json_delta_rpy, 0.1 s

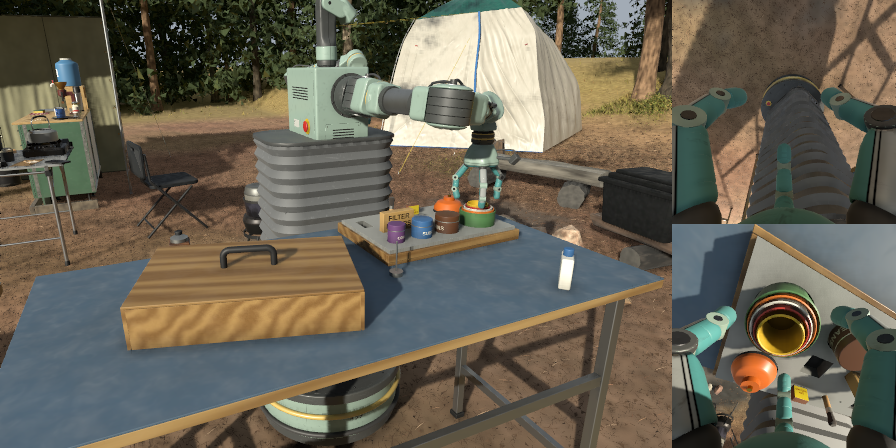R 300 -422 111, 0 0 -100, -100 2 0, 107, tips 0 -62 147, 53 30 147, -54 31 147. L 302 386 241, 0 0 -100, 96 -28 0, 85, tips 0 51 147, 44 -26 146, -44 -25 147. Base. Camera -547 -1443 462, 36 88 -32, 92 -38 -2

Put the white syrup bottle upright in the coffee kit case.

{"right": {"grip": 0.77}, "left": {"grip": 0.61}}
